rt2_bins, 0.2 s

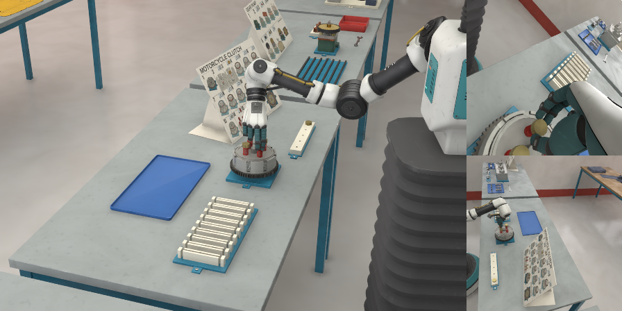R 500 -291 128, 0 0 -100, -2 100 0, 20, tips 16 28 125, 24 64 125, 7 63 126, -10 40 66, -22 39 59. Base. Camera 482 1543 1054, 5 -88 -47, -100 -6 1

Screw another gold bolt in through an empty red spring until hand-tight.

0 128 128 129 128 128 103 204 128 128 128 128 126 128 128 128 128 128 128 128 128 128 128 128 128 128
